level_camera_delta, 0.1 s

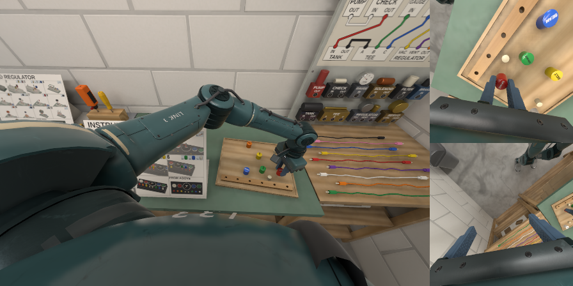R 553 134 -81, 0 100 0, -86 0 52, 110. L 273 522 332, 1 100 1, -26 -1 96, 23. Base. Head 31 47. Camera 580, 0 73 68, 100 0 0

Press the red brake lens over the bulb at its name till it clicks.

R500500500 L489470516500500500477 B500500500 E499500
